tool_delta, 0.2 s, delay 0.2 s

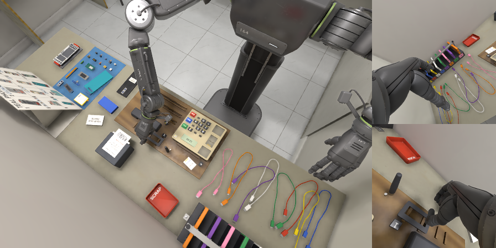R -192 839 261, 0 100 1, -57 1 -82, 13, tips 14 22 90, 14 58 91, 5 37 63, -8 34 55, -18 33 50. L 347 530 106, 0 100 0, 58 0 81, 81, tips 13 10 103, 18 -89 104, 3 -90 105, -11 -90 102, -24 -88 86. Base. Camera 1738, -3 93 36, 100 3 0

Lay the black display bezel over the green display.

R500500524500500500498t501500500i500497500m501500500r499500500l500500500 L500500500 B500500500
